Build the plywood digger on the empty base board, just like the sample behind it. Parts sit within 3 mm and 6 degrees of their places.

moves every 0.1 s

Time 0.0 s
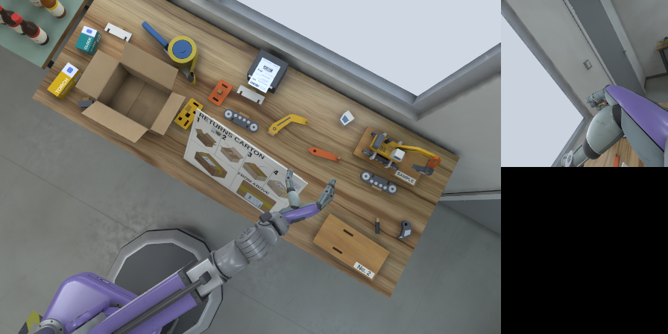C584 R539746271522527594598494479093t515490622i521603619m504605623r487605619l472601598e480743215

R500499499
Rm500499500
Ri498500500m500485501r500493502l500498501
Ri496500500m500461494r500464501l501481507
Ri495500500m501443477r501442485l504457503
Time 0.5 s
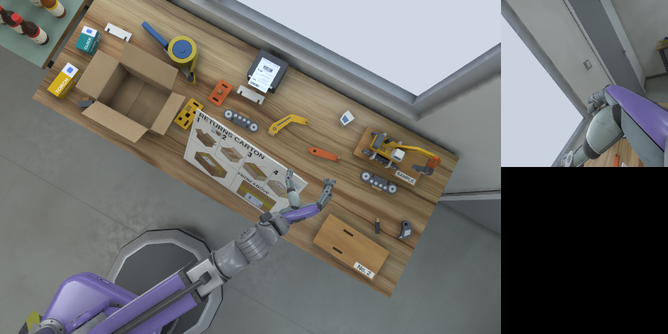C584 R539746271522527594598494479085t515490622i518603619m504577621r487582623l472590604e480743215

Rm502450466r503440464l509440482
Rm502471471r504463462l509453467
Rr503485473l507475471
Rm501497494r501498490l502495487
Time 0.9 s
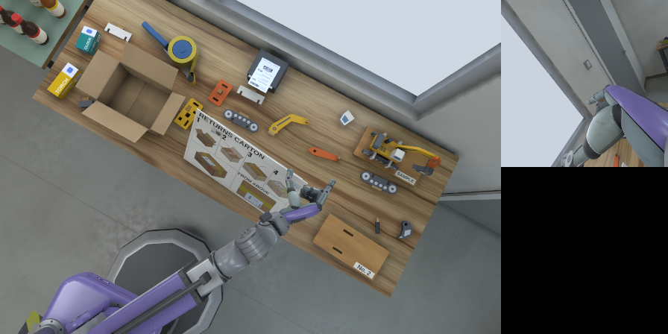C584 R539746271522527594598494479065t515490622i516603619m506537589r491532582l481533575e480743215

Rr500499495l501499498
Rr500499497l501499497 B501497500
B505488500
Rr500499498 B509476500
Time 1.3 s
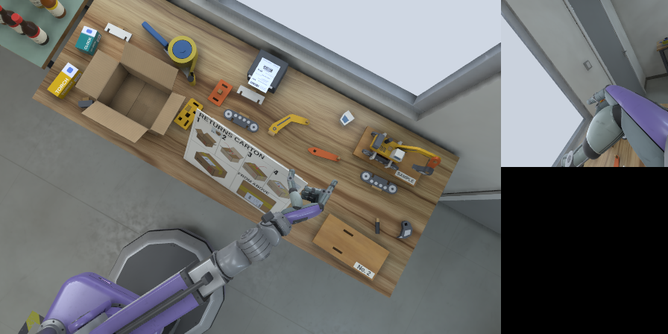C584 R541745270522527594598494479065t515490622i516603619m507536587r491532579l481532571e482743215

B513464499
B517455499
B520448499
B522442499
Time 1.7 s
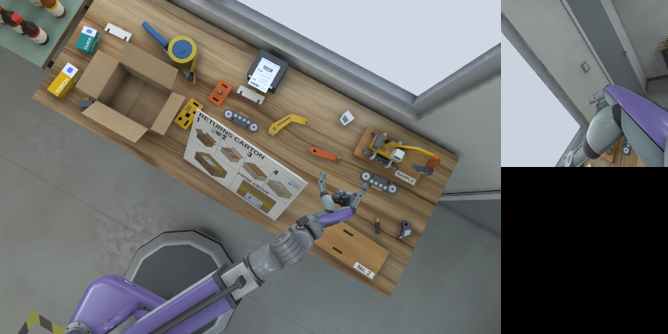C584 R564746268522527594597494478065t515490622i516603619m507536587r491531579l481532571e502743213

B522440499
B523440499
B522444499
B520449499
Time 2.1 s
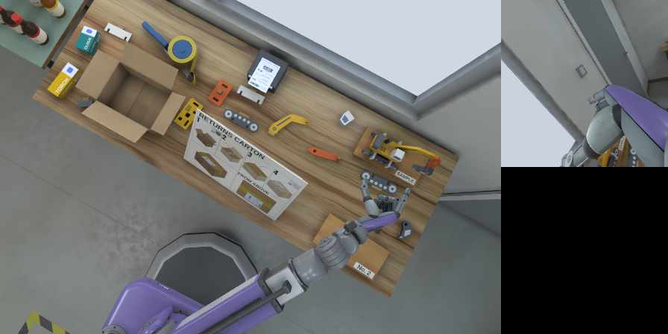C584 R591746265522527594597494478065t515490622i516603619m507536587r491531579l481532571e529743210

R498499500 B516456499
B512466500
B508477500
B504489500
